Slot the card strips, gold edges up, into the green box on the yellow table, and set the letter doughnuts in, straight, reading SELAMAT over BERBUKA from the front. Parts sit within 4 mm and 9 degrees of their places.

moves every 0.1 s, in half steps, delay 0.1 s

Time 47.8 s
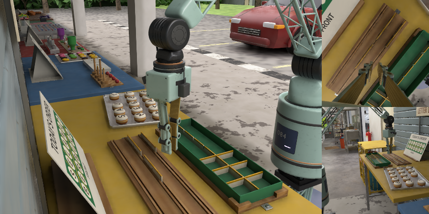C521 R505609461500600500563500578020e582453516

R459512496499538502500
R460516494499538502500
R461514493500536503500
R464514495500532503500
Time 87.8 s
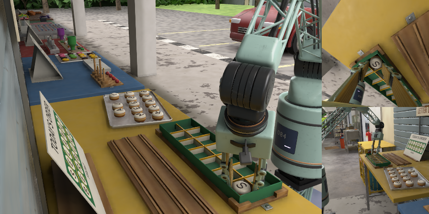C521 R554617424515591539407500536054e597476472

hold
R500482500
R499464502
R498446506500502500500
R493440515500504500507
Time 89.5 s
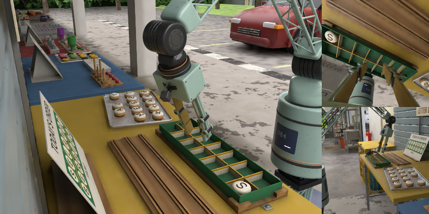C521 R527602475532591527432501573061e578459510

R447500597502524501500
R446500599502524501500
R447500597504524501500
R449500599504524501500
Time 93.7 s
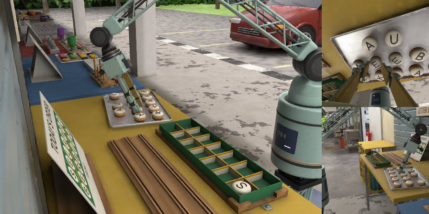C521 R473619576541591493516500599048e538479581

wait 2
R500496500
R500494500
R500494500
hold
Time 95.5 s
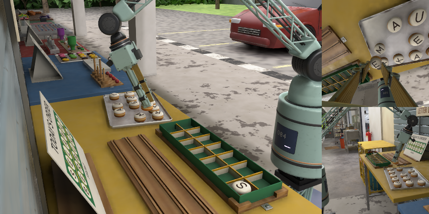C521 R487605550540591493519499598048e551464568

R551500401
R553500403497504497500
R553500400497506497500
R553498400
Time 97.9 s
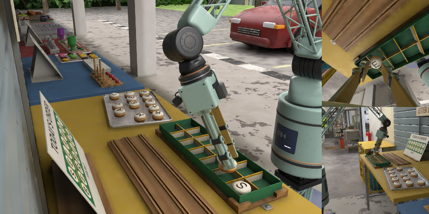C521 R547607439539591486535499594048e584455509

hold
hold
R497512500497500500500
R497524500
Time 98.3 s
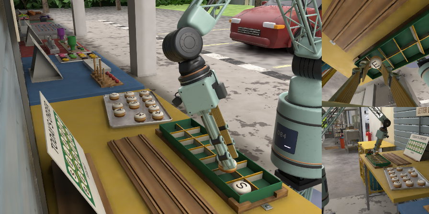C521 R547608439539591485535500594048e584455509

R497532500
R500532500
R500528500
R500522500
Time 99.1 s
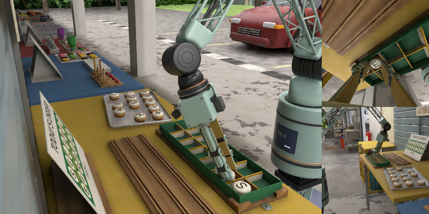C521 R547617439540591485535500594048e580460507

hold
hold
hold
R500500500500502500505
hold
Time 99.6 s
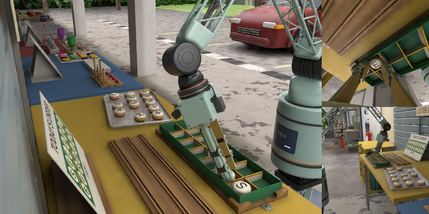C521 R547617439539591485535500593048e580460506

R500498500500500500500
hold
R500500500
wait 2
R500484500
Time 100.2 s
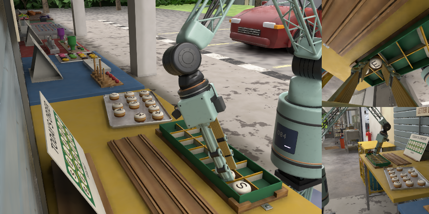C521 R547617439539591484536500593053e580459507

R499464502
R496446507
R490440515500502500508
R478450537500508500500
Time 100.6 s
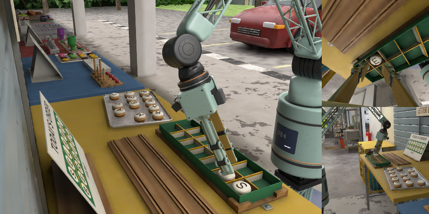C521 R547610440539591484536501593053e583456509

R466466560501514498500
R453486581500516497500
R447494594500518497500
R444500597500520500500
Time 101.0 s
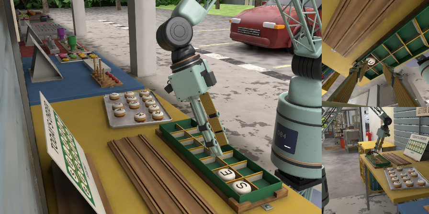C521 R540602452537591481544501590061e583450520

R446500596502518501500
R446500596503518500500
R444500597503518500500
R444500597503518500500
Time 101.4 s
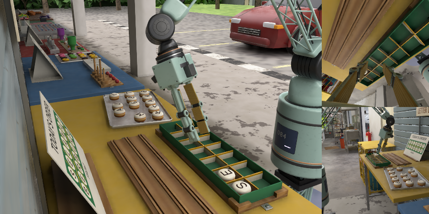C521 R528602473535590474557502582061e578448534

R444500597504518501500
R443502596504520501500
R444502595504520501500
R444502597502518501500
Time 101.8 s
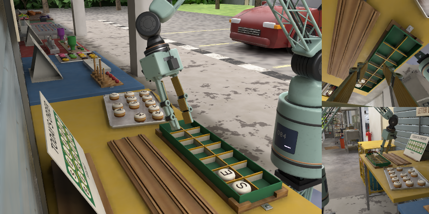C521 R515602495531590469569501572061e573447548

R446502596502518501500
R444500597504520501500
R444500595504520501500
R444500597504518501500
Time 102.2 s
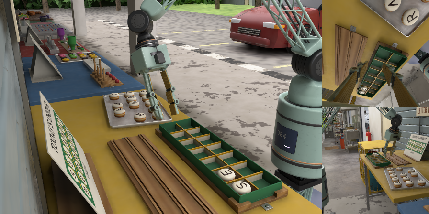C521 R503602516526590465579501561061e569448561

R444502597503518503500
R443502596502520501500
R444500597502520501500
R443500596504520501500
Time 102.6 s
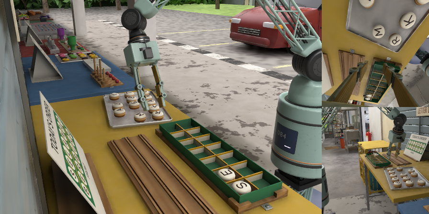C521 R491602537521590462587501549061e564450574

R446500596504520501500
R444502595503520503500
R446502596502518501500
R444500595502518501500
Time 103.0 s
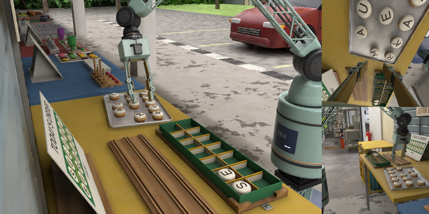C521 R479602559515590460594500535061e560454587

R443502596503520503500
R446500596503520503500
R444504597502520501500
R443506596502520501500
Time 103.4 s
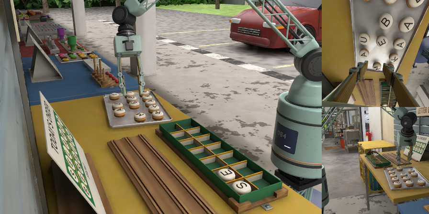C521 R467602580510590458598500522061e556460599

R444510595503520503500
R444516595502520504500
R444522595502520504500
R444526595503520503500
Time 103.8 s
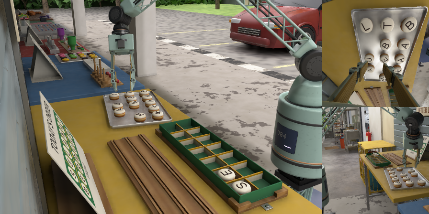C521 R455604601504590457600499507061e550468611

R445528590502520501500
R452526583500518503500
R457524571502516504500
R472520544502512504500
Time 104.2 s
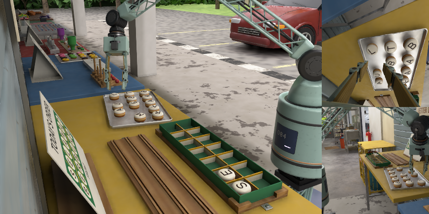C521 R444609621498590457600499493061e545480623

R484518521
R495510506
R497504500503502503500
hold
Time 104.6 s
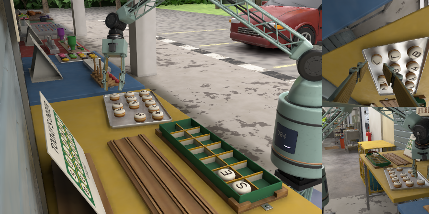C521 R440613628495590457599500488061e543484627

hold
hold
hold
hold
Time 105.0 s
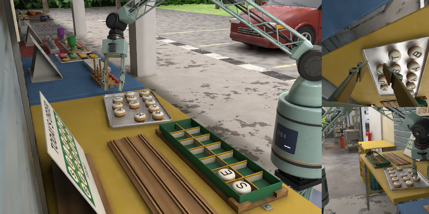C521 R439613628494591458599500488061e543483627

R500496500
R500492500
R501486498500498500500
R501484498500494500500
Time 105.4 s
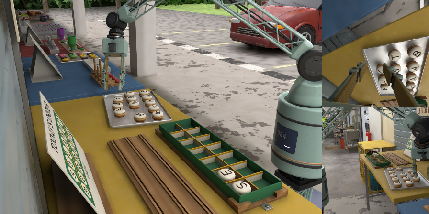C521 R439612628494591458599500488061e543483626

R504486495500484500500
R504492493500474500500
R505498488500468500500
R505500486498464499500
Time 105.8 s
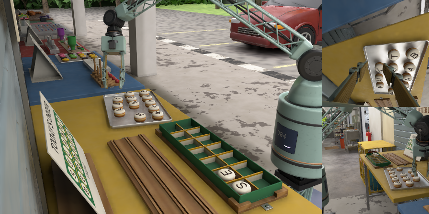C521 R440609626500591458600501502061e542484626

R507502485500462497500
R506504487500460497500
R506500487500460500500
R506504487500462500500
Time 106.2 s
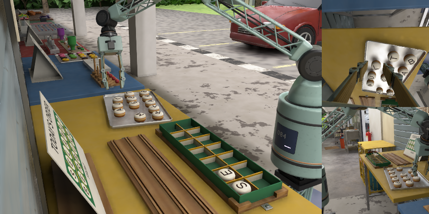C521 R442609624512591460595501531061e537490624

R507502485500462497500
R505502486500460497500
R505502486500462497500
R506500487501462498500
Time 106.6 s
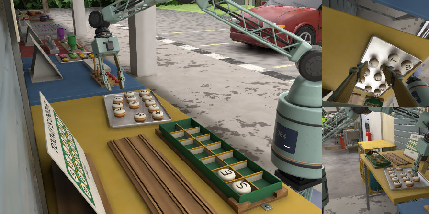C521 R443609621523591465582501557061e532497620

R507502485501462498500
R506502484501462498500
R506500487500460497500
R506500487500460497500
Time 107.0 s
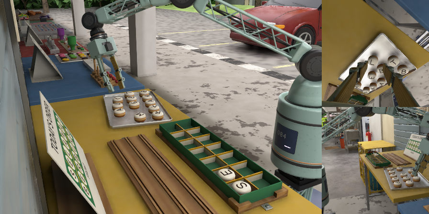C521 R444609618532591474562501578061e528501614

R506504487501462498500
R506504487501462498500
R505506486501462498500
R506510487501462498500
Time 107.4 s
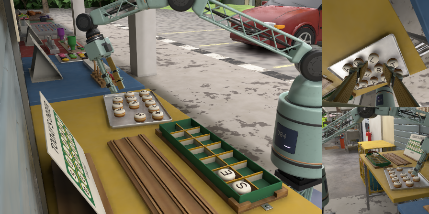C521 R445610615539591484536501593061e526504608

R508508488501464498500
R505510488502468501500
R502510491502476501500
R501506496503486500500
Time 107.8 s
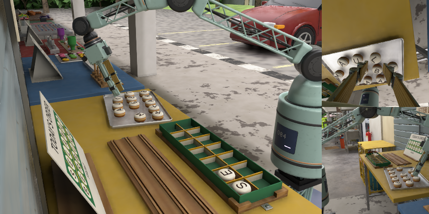C521 R447612612542591494512501599061e524504601

R498506499501494498500
R500504500500498500500
hold
hold
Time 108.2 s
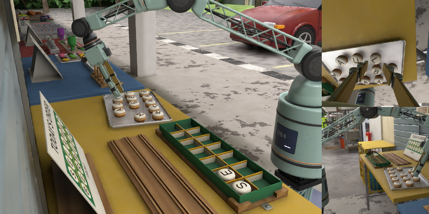C521 R447613612542591497507500600061e524505599

hold
hold
R501510498
R500520497
R500526497
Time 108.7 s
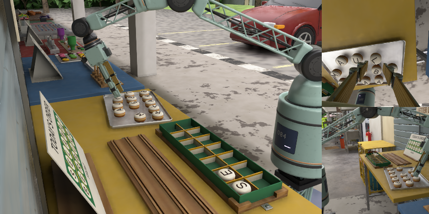C521 R447614612542591497507500600061e524505599

R500524500
R500518500
R500512500
R500506500500500500500
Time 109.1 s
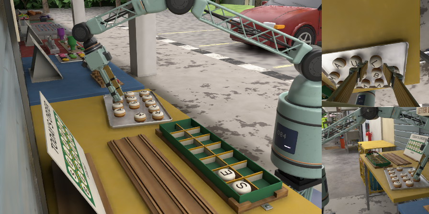C521 R447619612542591497507500600061e523507599

hold
hold
R500500500500500500486
hold
hold
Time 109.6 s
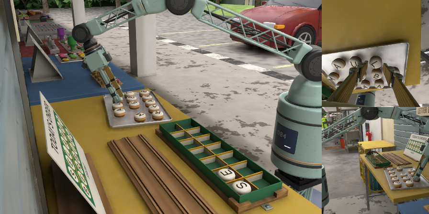C521 R447619612542591497507500600061e523508599

hold
hold
hold
hold
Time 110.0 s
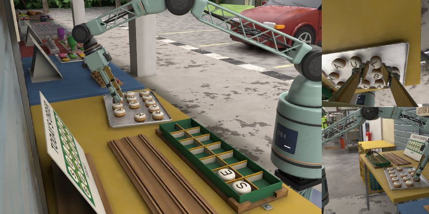C521 R447619612542591497507500600048e523508599

hold
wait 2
R500496500
R500494500
R500494500
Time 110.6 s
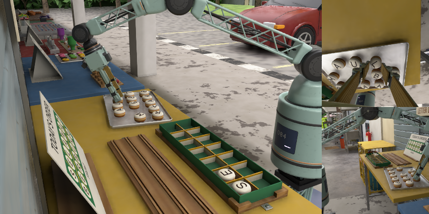C521 R447619612542591497507500600047e523507599

hold
hold
R500484500
R501468498
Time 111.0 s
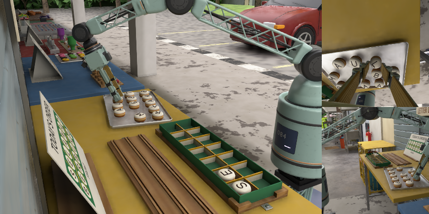C521 R447618612542591497507500600047e523507599

R504450493
R509442484500496500500
R522450463500490500500
R537468439500486500500
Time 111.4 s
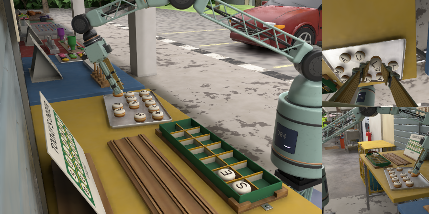C521 R448607609542591498505500600047e525501598

R548484417501482498500
R553492408501478498500
R556498405501476498500
R557498404500478500500
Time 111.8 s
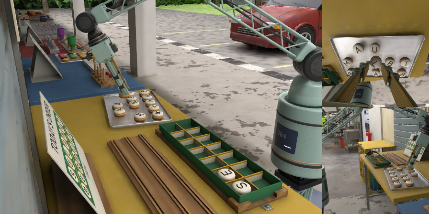C521 R459605591542591504490500600047e533487586

R556496403498478499500
R557498404498478499500
R557498404498478499500
R556498405498478499500
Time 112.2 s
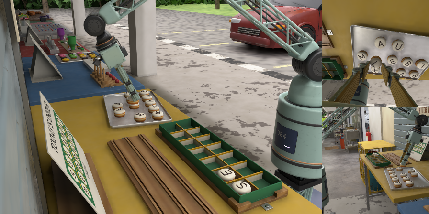C521 R472605570540591512473499596047e541475571

R554498404498478499500
R557498404498480499500
R557498404498480499500
R557498404497478497500
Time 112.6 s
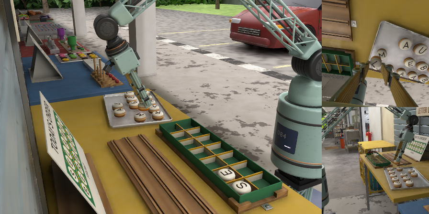C521 R484605549537591519457499590047e550467556

R557498404497478497500
R557500404498478499500
R557500404498480499500
R557500404497480497500
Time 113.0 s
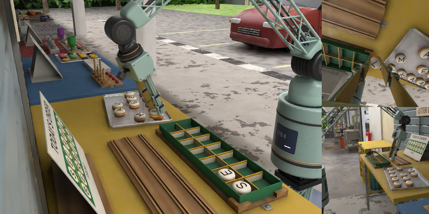C521 R497605528534591526442499581047e559461542

R556498405497478497500
R556498405498478499500
R556498403498480499500
R556500405497480497500
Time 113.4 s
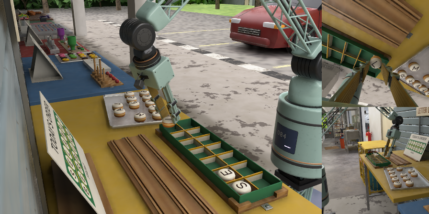C521 R509604507529591531429499570047e568458528

R556500405497478497500
R557500404498478499500
R557502404498480499500
R557502404497480497500
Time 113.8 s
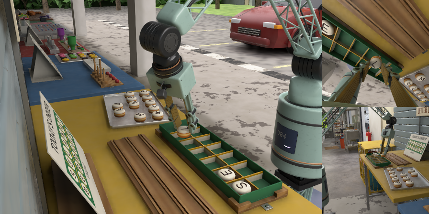C521 R522604486523590536418499557047e577457514

R557504404497478497500
R556506405498480499500
R551508414498482499500
R543508426497484497500
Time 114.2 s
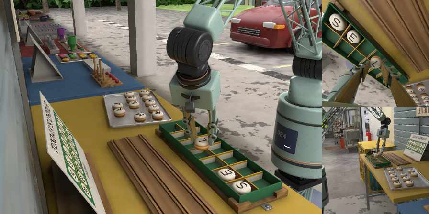C521 R534605466517590540410499543047e586459500

R529508448496488499500
R516508472496494499500
R506506490
R500504497
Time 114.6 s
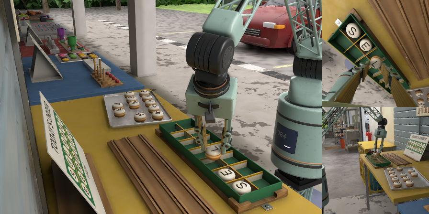C521 R540607456514590540406499535047e592461493

R499502502
hold
R500500500500500500500
hold
